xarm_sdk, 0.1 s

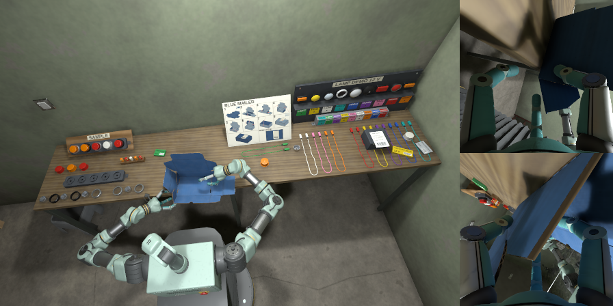R 542 -70 903, 5 89 -45, -100 0 -10, 83, tips 0 -50 146, 41 23 147, -44 26 147. L 463 143 857, 51 -76 -40, 63 1 78, 66, tips 0 41 146, 36 -21 146, -36 -20 146. Base. Camera -188 -295 2238, 55 4 -83, -9 -99 -10
right.set_servo_cartesian([542.4, -70.0, 902.9, -167.4, 62.9, -78.9])
right.set_gripper_position(495)
right.move_thumb(0.0, -50.4, 146.4)
right.move_index(40.5, 23.2, 147.2)
right.move_middle(-44.0, 25.6, 146.6)
left.set_servo_cartesian([462.8, 143.4, 857.3, 117.4, 28.8, 48.2])
left.set_gripper_position(397)
left.move_thumb(0.0, 41.2, 146.3)
left.move_index(35.7, -20.6, 146.4)
left.move_middle(-35.6, -20.4, 146.4)
base.move(0.0, 0.0, 0.0)

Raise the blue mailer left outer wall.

right.set_servo_cartesian([540.2, -68.0, 882.1, -167.7, 63.8, -79.3])
right.set_gripper_position(675)
right.move_thumb(0.0, -48.4, 146.2)
right.move_index(86.2, 39.5, 135.9)
right.move_middle(-43.7, 25.8, 146.6)
left.set_servo_cartesian([464.1, 135.7, 865.1, 116.2, 28.0, 47.7])
left.set_gripper_position(401)
left.move_thumb(0.0, 41.6, 146.5)
left.move_index(36.3, -20.3, 146.3)
left.move_middle(-36.1, -20.4, 146.3)
base.move(-0.1, -0.2, 0.0)
